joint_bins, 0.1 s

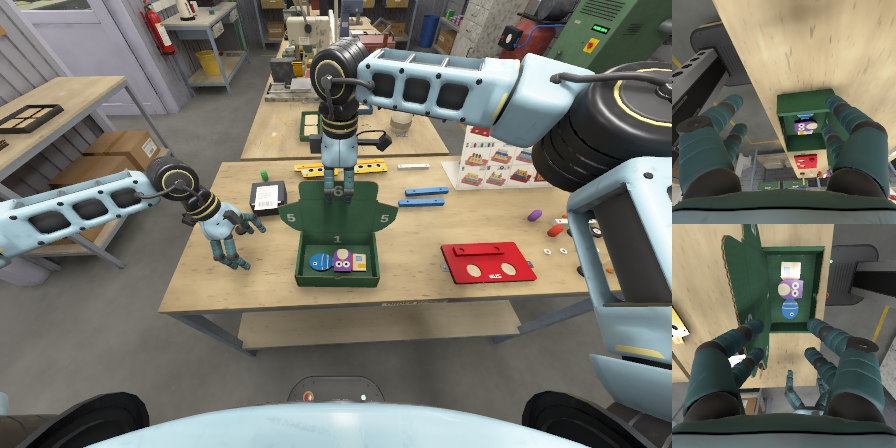R joints 110 13 -100 78 -70 89 65, 491 -6 1158, 0 0 -100, -100 2 0, 44, tips 19 -28 131, 19 32 131, -19 32 131, -19 -32 131. L joints 90 67 -99 113 -79 70 33, 428 218 1024, -3 -31 -95, 99 -16 2, 85, tips 19 51 131, 19 -50 131, -19 -52 131, -19 53 132. Torso joints 800. Base. Head 0 52. Camera 129 1 1493, 62 0 -79, 0 -100 0

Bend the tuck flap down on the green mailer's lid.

126 122 128 112 127 130 119 82 128 129 128 128 127 128 128 127 128 128 129 128 115 127 130 124 145 110 116 176 128 127 128 128 129 128 128 129 128 128 127 128 128 128 128 128 128 128
